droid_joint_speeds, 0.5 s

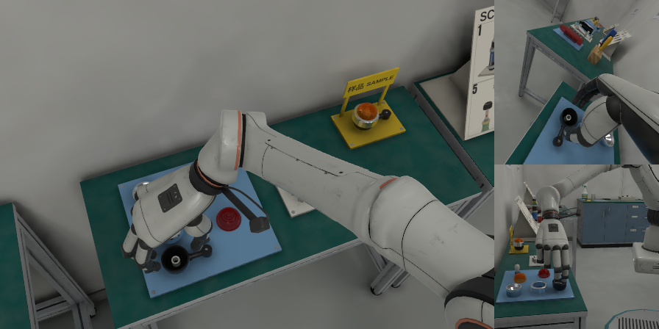R joints -38 34 86 26 66 -115, 474 488 63, 0 0 -100, -36 93 0, 61, tips 22 26 176, 34 108 178, 9 108 177, -14 57 94, -30 56 85. Torso joints 396. Camera 147 393 880, 53 -4 -84, -2 -100 4

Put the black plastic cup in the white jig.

[0.00, 0.05, 0.03, 0.06, -0.07, -0.02, 0.55, 0.000, 0.000, 0.000, 0.000, 0.000, 0.000, 0.000, 0.000, 0.000, 0.000, 0.000, 0.000, 0.000, 0.000, 0.000, 0.000]
